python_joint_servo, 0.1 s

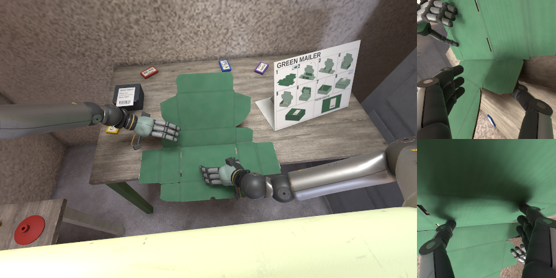R joints 48 47 -114 118 23 -49 -19, 425 -76 826, 61 34 -72, -39 91 11, 115, tips 0 -67 145, 23 67 147, 0 65 147, -23 65 147. L joints 78 36 -126 72 -6 42 31, 566 109 866, -5 -79 -61, 41 54 -73, 84, tips 0 52 145, 23 -50 147, 0 -49 147, -23 -49 147. Torso joints 828. Base. Head -6 58. Camera 120 -7 1539, 52 -5 -85, -10 -100 0
right.servo_j([0.842, 0.814, -1.995, 2.054, 0.403, -0.855, -0.330])
right.gripper.move(0.115)
right.move_thumb(0.000, -0.067, 0.145)
right.move_index(0.023, 0.067, 0.147)
right.move_middle(0.000, 0.065, 0.147)
right.move_ring(-0.023, 0.065, 0.147)
left.servo_j([1.361, 0.632, -2.205, 1.253, -0.109, 0.728, 0.537])
left.gripper.move(0.084)
left.move_thumb(0.000, 0.052, 0.145)
left.move_index(0.023, -0.050, 0.147)
left.move_middle(0.000, -0.049, 0.147)
left.move_ring(-0.023, -0.049, 0.147)
torso.move(0.828)
base.move(0.000, 0.000, 0.000)
head.move(-0.100, 1.018)

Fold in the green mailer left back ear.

right.servo_j([0.834, 0.808, -1.998, 2.022, 0.381, -0.822, -0.306])
right.gripper.move(0.100)
right.move_thumb(0.000, -0.054, 0.148)
right.move_index(0.023, 0.050, 0.150)
left.servo_j([1.319, 0.783, -2.142, 1.488, -0.057, 0.542, 0.578])
left.move_middle(0.000, -0.050, 0.147)
left.move_ring(-0.023, -0.050, 0.147)
torso.move(0.826)
head.move(-0.103, 1.018)
